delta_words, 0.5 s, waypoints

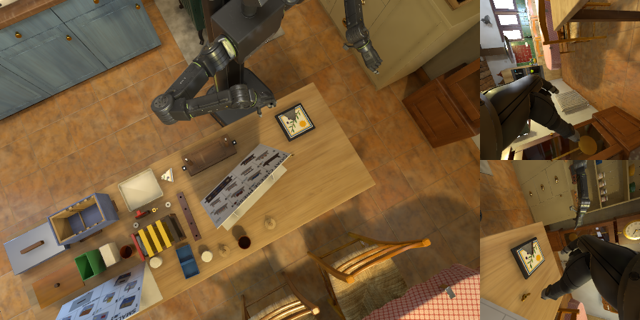R 119 1088 412, 32 89 -33, 74 -1 67, 51, tips 12 -4 104, 12 83 105, 5 36 62, -9 34 56, -18 33 50. L 656 1212 684, 76 64 11, -14 0 99, 54, tips 12 7 104, 12 -85 105, 5 -36 62, -8 -34 55, -18 -33 50. Base. Camera 2203, 0 98 17, 100 0 0

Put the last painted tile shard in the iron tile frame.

R left 170 up 47 near 53 tipnear 3 cw 5 tipright 2 open 1t500501500i501500500m500500500l500500500 L right 0 close 1t500500500i500501500m500500500r500500500l500499499 B500500500
